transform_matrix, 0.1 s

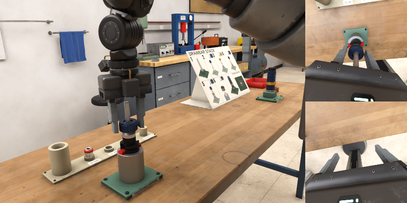R 330 -121 1072, 0 0 -100, 0 -100 0, 110. L 456 305 950, 0 0 -100, -36 -93 0, 53. Base. Camera 46 660 1154, 65 -71 -27, -74 -67 -4
right matrix: 1.000 0.000 -0.001 0.330 0.000 -1.000 0.000 -0.121 -0.001 0.000 -1.000 1.072; gripper: 0.110
left matrix: 0.933 -0.360 0.002 0.456 -0.360 -0.933 0.000 0.305 0.002 -0.001 -1.000 0.950; gripper: 0.053
base: 0.000 0.000 0.000

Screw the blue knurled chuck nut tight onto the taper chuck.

left matrix: 0.932 -0.363 0.002 0.456 -0.363 -0.932 0.000 0.306 0.002 -0.001 -1.000 0.951; gripper: 0.030
